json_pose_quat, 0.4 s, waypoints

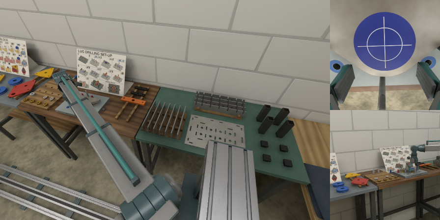R 773 -453 48, 0 0 -100, -100 0 0, 90. Base. Camera -21 93 786, 20 -67 -72, -96 -29 0
{"arm": {"position": [0.773, -0.453, 0.048], "rotation": [0.001, 0.709, -0.705, -0.001], "gripper": 0.090}, "base": [0.000, 0.000, 0.000]}

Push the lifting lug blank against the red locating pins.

{"arm": {"position": [0.772, -0.458, 0.049]}}
